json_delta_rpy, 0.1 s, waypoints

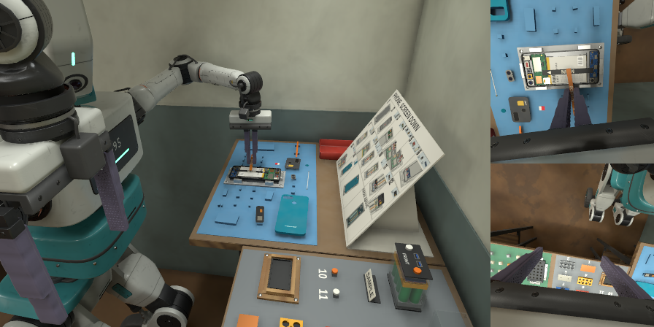R 292 -330 285, 0 0 -100, 0 100 0, 128. L 389 378 39, 0 0 -100, -100 -6 0, 8. Base. Camera 522 -582 568, -14 86 -49, 99 14 -3

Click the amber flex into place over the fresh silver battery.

{"right": {"position": {"x": -0.2, "y": 0.0, "z": -0.2}}, "left": {"position": {"x": 2.3, "y": -25.9, "z": 1.3}, "rotation": {"roll": 0.0, "pitch": -0.1, "yaw": -39.6}, "grip": 0.04}}
